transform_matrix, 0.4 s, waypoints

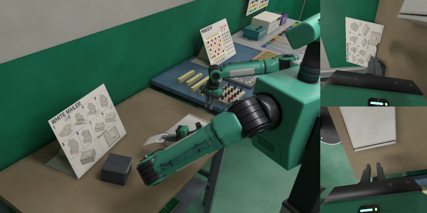R 644 -162 148, 0 -1 -100, 94 33 0, 18. L 510 234 154, 79 51 -34, -28 -19 -94, 0. Base. Camera -537 1095 1152, 67 -52 -52, -57 -82 9
right matrix: -0.331 0.944 -0.001 0.644 0.944 0.331 -0.006 -0.162 -0.005 -0.003 -1.000 0.148; gripper: 0.018
left matrix: 0.544 -0.282 0.791 0.510 -0.839 -0.186 0.511 0.234 0.003 -0.941 -0.338 0.154; gripper: 0.000
base: 0.000 0.000 0.000

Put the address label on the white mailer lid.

right matrix: -0.330 0.944 0.000 0.644 0.944 0.330 -0.005 -0.163 -0.005 -0.002 -1.000 0.148
left matrix: 0.407 -0.309 0.859 0.533 -0.913 -0.136 0.384 0.091 -0.002 -0.941 -0.338 0.154
